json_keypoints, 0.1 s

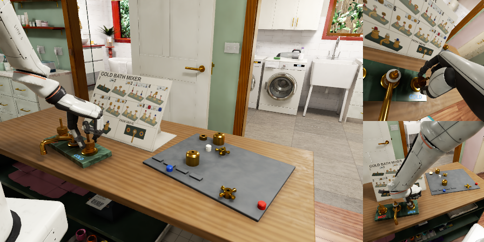R 568 23 74, 1 0 -100, 58 -82 0, 12, tips 7 42 177, 37 89 179, 9 63 99, -14 59 89, -31 58 80. Base. Camera -191 -369 464, 93 6 -36, 8 -100 2
{"arm": {"points": [567.0, 23.0, 194.3, 558.7, 36.6, 74.2, 577.3, 10.1, 74.3], "thumb": [7.0, 42.1, 176.9], "index": [36.5, 88.7, 179.0], "middle": [9.2, 63.0, 99.2], "ring": [-14.2, 59.1, 88.5], "little": [-31.0, 58.0, 79.7]}, "base": [0.0, 0.0, 0.000]}

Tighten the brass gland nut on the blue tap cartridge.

{"arm": {"points": [566.8, 23.0, 193.9, 561.2, 32.4, 73.9, 573.8, 14.3, 73.9], "thumb": [23.0, 55.1, 172.9], "index": [26.6, 75.7, 174.0], "middle": [9.2, 62.9, 99.2], "ring": [-14.2, 59.1, 88.7], "little": [-30.6, 58.1, 79.6]}, "base": [0.1, 0.0, 0.000]}
